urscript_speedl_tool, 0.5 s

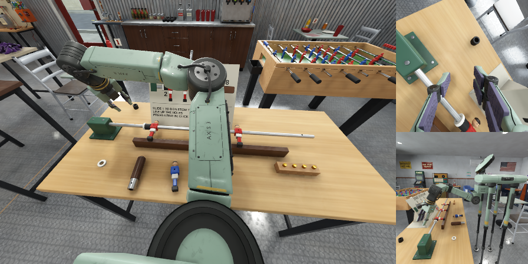R -345 356 499, -5 90 44, 64 -31 70, 44. Base. Camera 494, 0 74 68, 100 0 0

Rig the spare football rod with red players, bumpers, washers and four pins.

speedl(in_tool([0.143, 0.125, 0.086, -0.03, 0.92, 0.80]), a=5)
rq_move(162)
set_base([0.000, 0.000, 0.000])
